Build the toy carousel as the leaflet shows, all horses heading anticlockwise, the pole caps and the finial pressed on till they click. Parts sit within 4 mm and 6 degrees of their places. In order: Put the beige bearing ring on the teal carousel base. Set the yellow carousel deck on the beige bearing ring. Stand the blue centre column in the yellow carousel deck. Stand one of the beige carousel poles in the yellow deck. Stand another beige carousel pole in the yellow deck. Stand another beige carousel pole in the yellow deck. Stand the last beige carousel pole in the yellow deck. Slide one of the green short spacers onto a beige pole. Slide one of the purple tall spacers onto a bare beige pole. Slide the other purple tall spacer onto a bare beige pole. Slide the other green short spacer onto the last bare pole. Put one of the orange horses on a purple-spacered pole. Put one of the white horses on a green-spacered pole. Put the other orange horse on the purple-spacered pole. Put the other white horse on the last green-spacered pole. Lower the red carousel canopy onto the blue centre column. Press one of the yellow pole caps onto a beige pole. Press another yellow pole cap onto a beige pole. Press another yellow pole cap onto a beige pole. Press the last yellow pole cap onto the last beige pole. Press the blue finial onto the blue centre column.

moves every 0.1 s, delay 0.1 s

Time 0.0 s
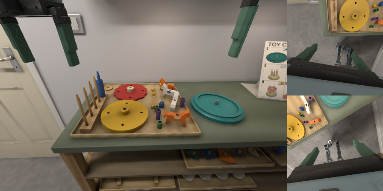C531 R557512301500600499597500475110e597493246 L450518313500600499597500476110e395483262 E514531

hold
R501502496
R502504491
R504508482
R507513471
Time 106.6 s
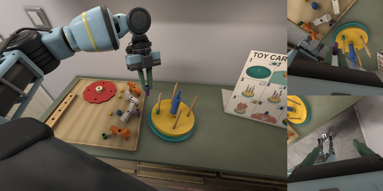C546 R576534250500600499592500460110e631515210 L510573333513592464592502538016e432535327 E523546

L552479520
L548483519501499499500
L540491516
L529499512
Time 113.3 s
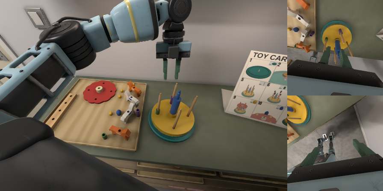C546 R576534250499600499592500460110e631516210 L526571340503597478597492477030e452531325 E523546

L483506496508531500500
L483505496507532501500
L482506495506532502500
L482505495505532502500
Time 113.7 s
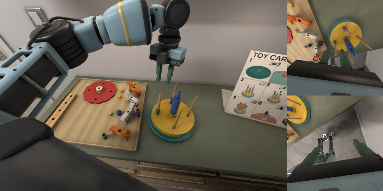C546 R576534250499600499592500460110e631516210 L518573338495599489576497435030e446531326 E523546

L483505495504532503500e488495500
L483505495504531504500e490488499
L483505495504532505500e489487498
L483505495503531506500
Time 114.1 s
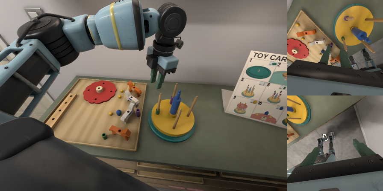C546 R576535250499600499592500460110e631516210 L510576336487599500537504407030e441528326 E523546

L483504495502532507500e491490498
L482506495501531508500e491489498
L483504495501531508500e493490498
L483505495500531509500e493491498
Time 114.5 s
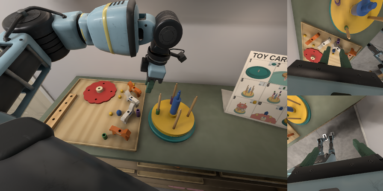C546 R576534250499600499592500460110e631516210 L503578334478597510489508401030e437524325 E523546

L483503496500530510500e495487496
L484507495499528510500e495494498
L487514496498524509500e495500500
L489523497498518507500e498507502
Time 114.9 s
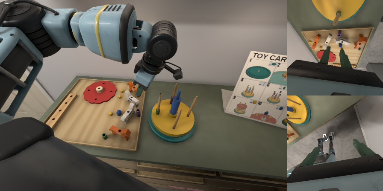C546 R576534250499600499592500460110e631516210 L496582332471594520448502414030e435522325 E523546

L494530499499511504500e500513503
L497539499500505502500
L499539500500502501500
L500536500
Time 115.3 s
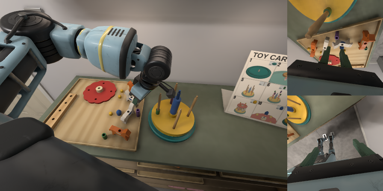C546 R576534250500600499592500460110e631516210 L494597331469592522439499421030e436529326 E523546

L500526500
L500516499
L500507499
hold
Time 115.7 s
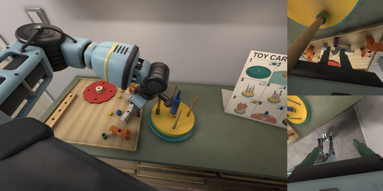C546 R576534250500600499592500460110e631516210 L494605331469593522439499421030e437533327 E523546

L500500500
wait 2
L500502501
L500505501
L500509500
L500512499
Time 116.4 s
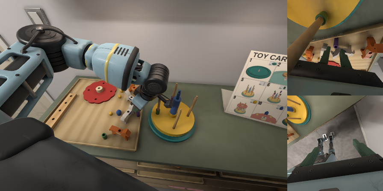C546 R576534250500600499592500460110e631516210 L494606331469593522439499421030e437535327 E523546

L499514500
L500513500
L500509500
L500506500
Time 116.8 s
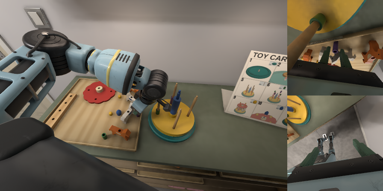C546 R576534250500600499592500460110e631516210 L494612331469593522439499421030e437538327 E523546

Le501498500
hold
hold
L500500500500500500478
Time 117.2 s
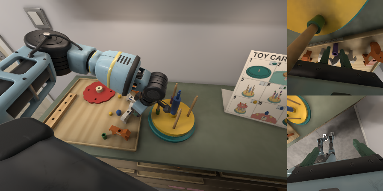C546 R576534250500600499592500460110e631516210 L494613331469593522439499421030e438537327 E523546

hold
hold
hold
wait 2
L500493500
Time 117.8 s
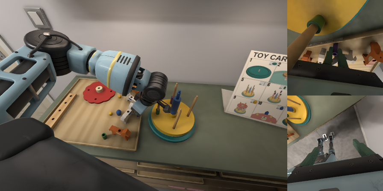C546 R576534250500600499592500460110e631515210 L494613331469593522439499421016e438537327 E523546

L500483500
L500469500
L501458499
L507449496e503471495
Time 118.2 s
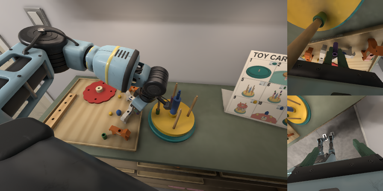C546 R576534250500600499592500460110e631515210 L494603331469593522439499421016e436531326 E523546

L514448492
L526452486e524469493
L535461479e535468489
L543464475e543470486
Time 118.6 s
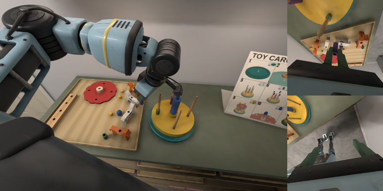C546 R577535251500600499592500460110e631516210 L502583327469593522439499421016e445518323 E523546

L547468472e547469480
L547471472e548473477
L545477473500499499500e543484479
L536487479
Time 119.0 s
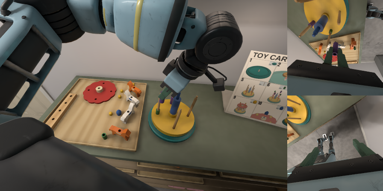C546 R576534250500600499592500460110e631516210 L522568315469592522439499420016e465507314 E523546

L525496485
L514504492
L506507497
L502505499
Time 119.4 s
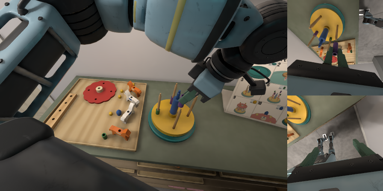C546 R576534250500600499592500460110e631516210 L532567309469593522440499420016e473508311 E523546

hold
hold
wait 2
L500501501
L500502500
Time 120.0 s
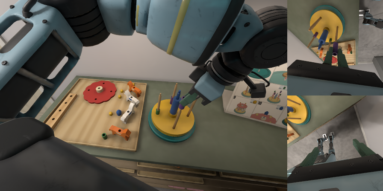C546 R576534250500600499592500460110e631516210 L532568309470593522440499420016e473509311 E523546

L501503500
L501505500
L500506500
L500506500
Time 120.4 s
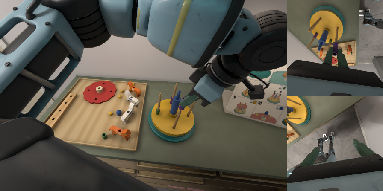C546 R576534250500600499592500460110e631516210 L532570309470593522440499420016e473510312 E523546

L500506500
L500506500
L500505500
L500505500
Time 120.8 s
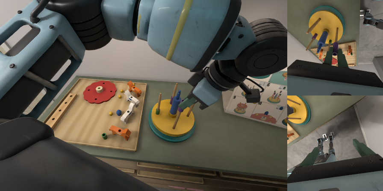C546 R576534250500600499592500460110e631516210 L532573309470593522440499420016e474511312 E523546

L500505500
L500505500
L500503500
hold
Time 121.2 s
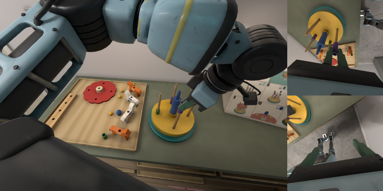C546 R576534250500600499592500460110e631516210 L532575309470593522440499420016e474512312 E523546

hold
L500504500
L500508500e502502500
L500515500e501504501
L500520500e503508502
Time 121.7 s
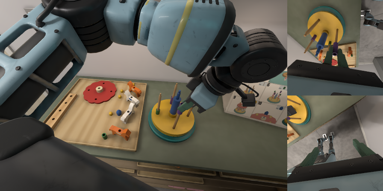C546 R576534250500600499592500460110e631516210 L532577309470593522440499420016e474513313 E523546

L500526500e504512503
L500529501
L500530500
L500530500
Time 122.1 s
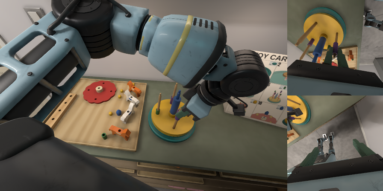C546 R576534250500600499592500460110e631515210 L532588309469593522440499420016e476519314 E523546

L500528500
L500525500
L500519500e505509500
L500514500e504504499
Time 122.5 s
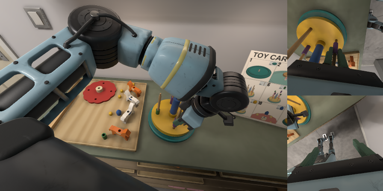C546 R576534250500600499592500460110e631515210 L532600309469593522440499420016e478525315 E523546

L500507500e501502500
L500504500
hold
hold
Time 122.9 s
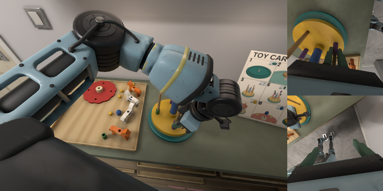C546 R576534250500600499592500460110e631516210 L532603309470593522440499420016e478525315 E523546

hold
L500501500500500501515
L500501500500500501514
L500500500
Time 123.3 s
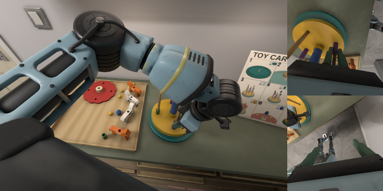C546 R576534250500600499592500460110e631516210 L532603309469592522440499420030e478526315 E523546

hold
L500496500
L500489500
L500478500
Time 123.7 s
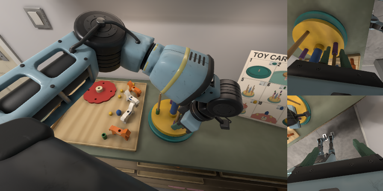C546 R576534250500600499592500460110e631516210 L532602309469592522440499420030e478525315 E523546

L500465500
L499454500e492473495
L498446499
L492450498500497499503
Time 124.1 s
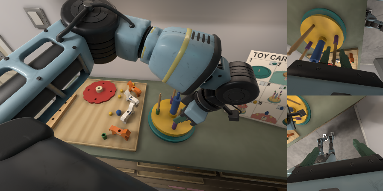C546 R576534250500600499592500460110e631515210 L532585309469592522440499420030e475514313 E523546

L482465498500493498500
L469487498500487498500
L457506498499482498500e463495512
L449519497499479498500
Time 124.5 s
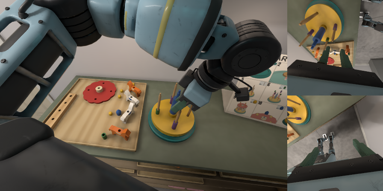C546 R576534250499600499592500460110e631515210 L522573308469593518451501413033e462509316 E523546

L445525496499477499500
L443528495498476500500
L443528495498476500500e450511509
L443528496499476501500e449510505
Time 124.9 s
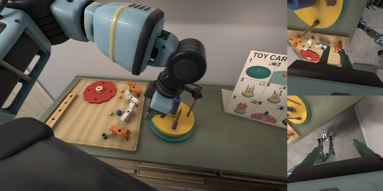C546 R576534250499600499592500460110e631516210 L498584306467594505484500401033e441513322 E523546

L444527496499476501500e449514502
L445528495499477502500e448518500
L447528495500478503500e452517496
L454529496500481503500e458519495
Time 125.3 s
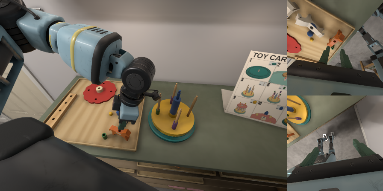C546 R576534250499600499592500460110e631516210 L474597305465593493519499402033e419520322 E523546

L465527497500485502500e469518495
L477523498500491502500e482514496
L489518499499496501500e494510500
L497510500
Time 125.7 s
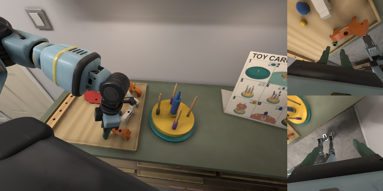C546 R576535250499600499592500460110e631516210 L460608303464592486537500407033e409527321 E523546

hold
L500501500500500501500
hold
L500500500500500500500
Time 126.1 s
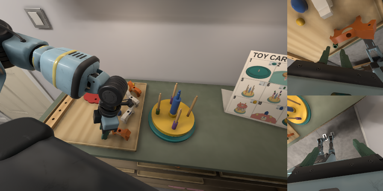C546 R576534250500600499592500460110e631516210 L460609303464592485538500408033e410527321 E523546

hold
hold
hold
L500504500
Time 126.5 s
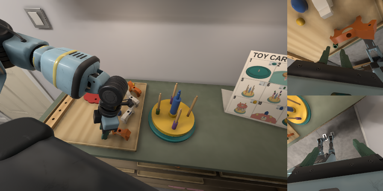C546 R576534250500600499592500460110e631516210 L460609303464592485538500408033e409527321 E523546

L499509500
L499514500
L499515500
L500513500
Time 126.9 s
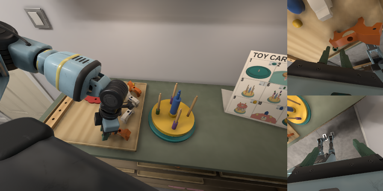C546 R576534250500600499592500460110e631516210 L459615303464592485538500407033e410530322 E523546

L500510500
hold
hold
L500500500
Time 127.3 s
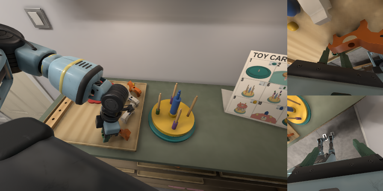C546 R576534250500600499592500460110e631516210 L459617303464592485538500407033e411531322 E523546

L500500500501500500475
hold
hold
hold
hold
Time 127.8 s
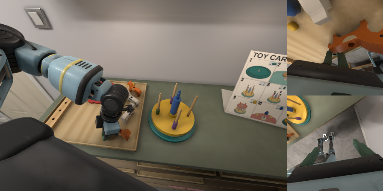C546 R576534250500600499592500460110e631516210 L459617303464592486538501407016e411531322 E523546

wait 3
L500493500
L500485500
L501472500
Re500500500 L504461501500502500500e495478493
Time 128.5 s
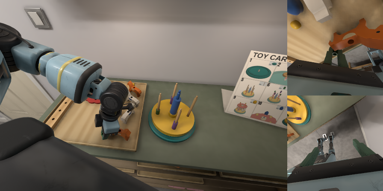C546 R576534250500600499592500460110e631516210 L459613303464592486538501407016e409528321 E523546

L512456503500506499500e503474495
L523457505499511497500e513477498
L537464508499518496500e529480503
L548471511500523496500e540481506
